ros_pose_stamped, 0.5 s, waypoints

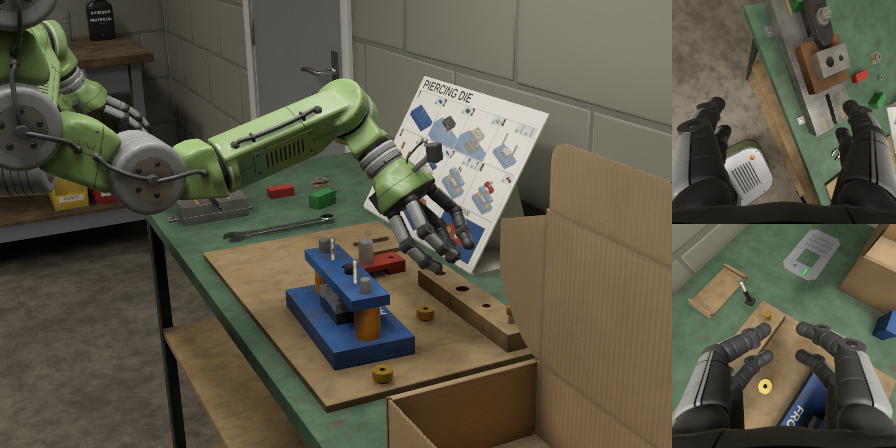R 611 -299 144, 36 -57 -74, -83 -56 2, 27, tips 18 -21 147, 18 21 146, -18 22 147, -18 -22 147. L 287 521 166, 44 21 -87, 86 -38 34, 126, tips 18 74 147, 18 -74 147, -18 -74 147, -18 74 147. Base. Camera 14 -1324 616, 36 87 -34, 92 -40 -4
right_pose: {position: {x: 0.6106, y: -0.2994, z: 0.1444}, orientation: {x: 0.825, y: -0.433, z: 0.315, w: 0.180}}
right_gripper: {position: 0.0268}
right_thumb: {thumb_x: 0.0184, thumb_y: -0.0214, thumb_z: 0.1466}
right_index: {index_x: 0.0184, index_y: 0.0214, index_z: 0.1465}
right_middle: {middle_x: -0.0184, middle_y: 0.0215, middle_z: 0.1467}
right_ring: {ring_x: -0.0184, ring_y: -0.0216, ring_z: 0.1469}
left_pose: {position: {x: 0.2868, y: 0.5214, z: 0.1660}, orientation: {x: 0.793, y: 0.554, z: 0.251, w: 0.042}}
left_gripper: {position: 0.1261}
left_thumb: {thumb_x: 0.0184, thumb_y: 0.0740, thumb_z: 0.1466}
left_index: {index_x: 0.0184, index_y: -0.0741, index_z: 0.1465}
left_middle: {middle_x: -0.0184, middle_y: -0.0741, middle_z: 0.1465}
left_ring: {ring_x: -0.0184, ring_y: 0.0741, ring_z: 0.1465}
base: {forward: 0.0000, left: 0.0000, turn_left: 0.000}

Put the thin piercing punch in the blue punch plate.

right_pose: {position: {x: 0.6847, y: -0.3474, z: 0.1042}, orientation: {x: 0.884, y: -0.217, z: 0.403, w: 0.097}}
right_gripper: {position: 0.0263}
right_index: {index_x: 0.0184, index_y: 0.0211, index_z: 0.1466}
right_middle: {middle_x: -0.0184, middle_y: 0.0222, middle_z: 0.1473}
right_ring: {ring_x: -0.0184, ring_y: -0.0214, ring_z: 0.1468}
left_pose: {position: {x: 0.2865, y: 0.5213, z: 0.1661}, orientation: {x: 0.793, y: 0.554, z: 0.251, w: 0.042}}
base: {forward: -0.0001, left: 0.0000, turn_left: 0.000}
